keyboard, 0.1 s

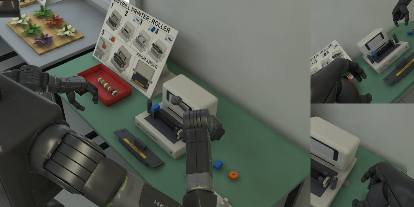R 146 928 879, -18 96 20, 74 0 67, 28, tips 15 17 125, 15 76 125, 6 43 74, -10 40 66, -21 39 60. L -240 900 1014, 34 94 7, -84 34 -42, 35, tips 15 -22 125, 23 -71 125, 6 -71 125, -10 -40 66, -22 -39 60. Base. Camera 1052, 0 66 75, 100 1 0

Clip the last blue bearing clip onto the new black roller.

R> d12 f13 s6 k1 q1 l1 L> x1
